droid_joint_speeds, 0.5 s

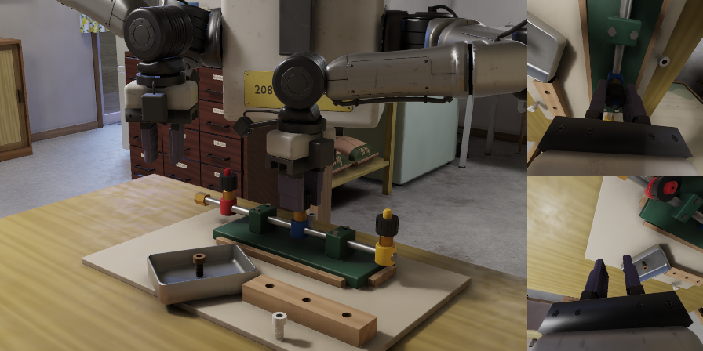R joints 122 33 -121 119 -71 67 -112, 435 -129 156, 0 0 -100, -12 99 0, 26. L joints 93 30 -96 120 -90 85 -31, 414 71 95, 0 0 -100, -86 50 0, 27. Torso joints 565. Base. Camera 1335 248 417, -93 -23 -29, -24 97 0

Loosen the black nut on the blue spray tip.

[0.00, 0.00, 0.00, 0.00, 0.00, 0.00, 0.00, 0.72, 0.02, 0.00, -0.02, 0.00, 0.01, -0.02, 1.95, 1.00, 0.002, 0.000, 0.000, 0.000]
